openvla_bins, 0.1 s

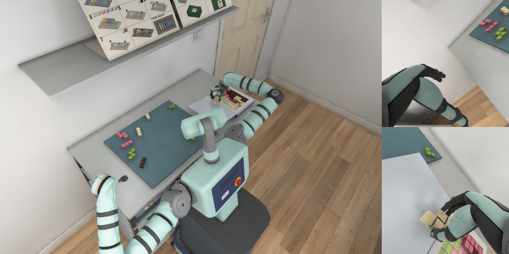R 166 -185 1580, 10 75 66, -76 -36 54, 40, tips 13 13 105, 18 65 106, 3 65 106. L -370 270 1007, -3 67 74, 79 47 -39, 81, tips 13 10 103, 18 -89 104, 3 -90 105. Base. Camera 1134, 3 -67 -74

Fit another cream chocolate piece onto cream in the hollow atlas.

147 127 130 127 132 129 80 128 128 128 128 128 128 128 128 128 128 128 128 128 128 128 255 128 128 128 128 128 128 128 128 128 128 128 128
